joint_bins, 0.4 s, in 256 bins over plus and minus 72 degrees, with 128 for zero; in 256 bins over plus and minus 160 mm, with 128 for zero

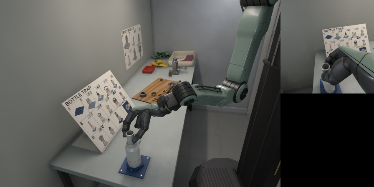R joints -37 5 109 -32 -70 92, 603 281 166, 46 48 -75, 74 -67 2, 25, tips 20 34 148, 31 77 150, 8 78 149, -13 52 67. Torso joints 735. Base. Camera 487 779 617, 11 -88 -47, -99 -7 -10

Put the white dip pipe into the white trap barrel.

128 128 128 128 128 128 53 128 115 131 129 134 129 129 135 131 128 128 128 128 128 128 128
